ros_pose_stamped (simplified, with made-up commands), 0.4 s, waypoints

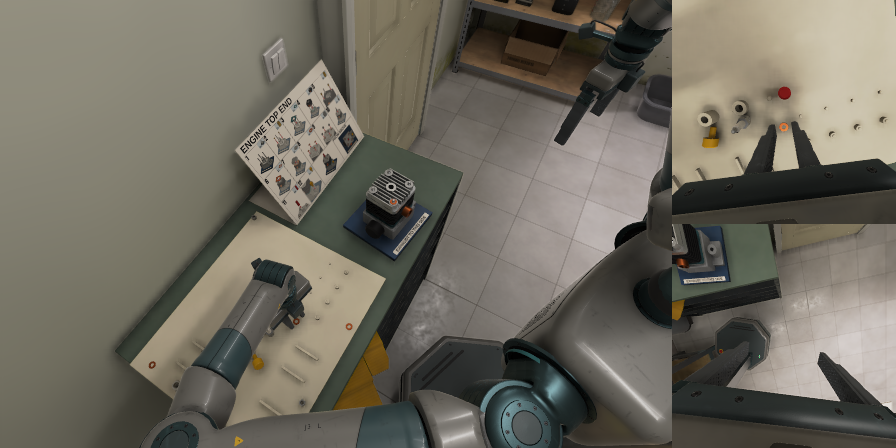R 354 -400 328, 0 0 -100, 0 -100 0, 128. L 503 365 35, 0 0 -100, 20 -98 0, 29. Base. Camera 168 412 988, 44 -27 -86, -62 -78 -6
right_pose: {position: {x: 0.3536, y: -0.3995, z: 0.3279}, orientation: {x: 1.000, y: 0.000, z: -0.001, w: 0.000}}
right_gripper: {position: 0.1280}
left_pose: {position: {x: 0.5030, y: 0.3647, z: 0.0353}, orientation: {x: 0.995, y: 0.098, z: 0.001, w: 0.000}}
left_gripper: {position: 0.0289}
base: {forward: 0.0000, left: 0.0000, turn_left: 0.000}

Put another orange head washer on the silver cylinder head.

right_pose: {position: {x: 0.3534, y: -0.3994, z: 0.3279}, orientation: {x: 1.000, y: 0.000, z: -0.001, w: -0.001}}
left_pose: {position: {x: 0.5022, y: 0.3651, z: 0.0195}, orientation: {x: 0.995, y: 0.098, z: 0.001, w: 0.000}}
base: {forward: 0.0001, left: 0.0002, turn_left: 0.000}
